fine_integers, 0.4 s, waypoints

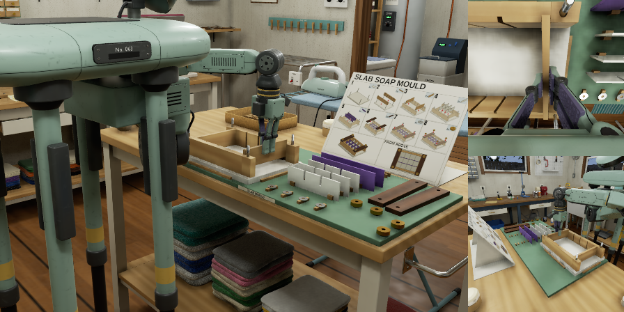R 572 -45 934, 0 1 -100, -10 -100 -1, 9. Base. Camera -531 -917 1354, 71 64 -31, 67 -74 1
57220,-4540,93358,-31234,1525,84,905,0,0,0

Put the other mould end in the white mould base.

57238,-4533,91822,-31245,1509,53,22,-7,-8,0
